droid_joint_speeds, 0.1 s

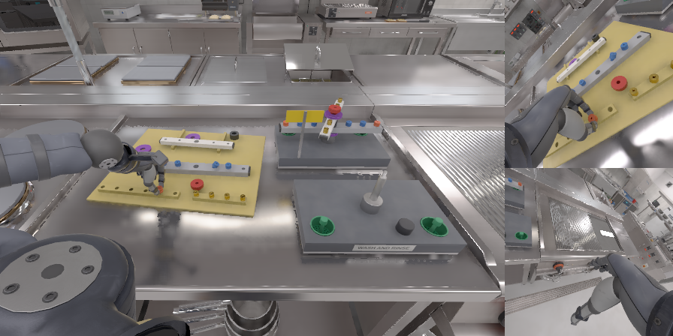R joints 126 69 -81 108 -88 98 -140, 458 -328 350, 0 0 -100, 100 0 0, 96, tips 15 -12 123, 21 106 124, 4 106 125, -13 107 122, -28 104 102. L joints 73 123 -90 126 59 -45 52, 307 562 39, 0 0 -100, -84 -54 0, 4, tips 15 -32 124, 16 -57 126, 7 -44 70, -10 -40 62, -21 -39 56. Torso joints 676. Base. Head 41 39. Camera 114 57 498, 58 51 -64, 66 -75 0

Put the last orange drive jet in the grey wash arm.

[-0.01, -0.01, -0.01, -0.01, -0.01, -0.01, 0.00, 0.00, 0.000, 0.000, 0.000, 0.000, 0.000, 0.000, 0.000, 0.000, 0.000, 0.000, 0.000, 0.000, 0.000, 0.000, 0.000, -0.02, -0.19, 0.37, 0.01, 0.18, -0.34, 0.04, 1.00, 0.000, 0.000, 0.000, 0.000, 0.000, 0.000, 0.000, -0.001, -0.013, 0.000, 0.000, 0.000, 0.000, 0.000, 0.000, 0.000, 0.000, 0.000, 0.00, 0.00, 0.00]
